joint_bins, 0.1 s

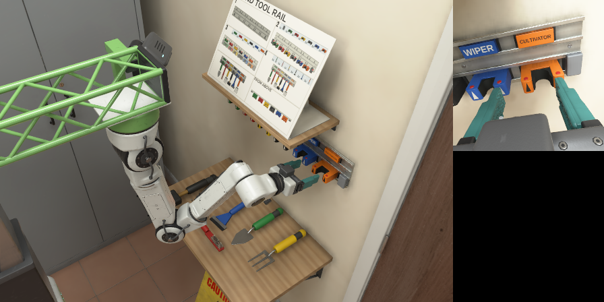R joints 1 3 30 140 33 -69 -21, 794 -198 418, 98 2 -19, 2 -100 0, 72. Torso joints 595. Base. Camera 54 -841 1375, 41 61 -68, 83 -56 0

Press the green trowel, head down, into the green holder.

123 124 123 127 115 122 134 195 128 128 128 128
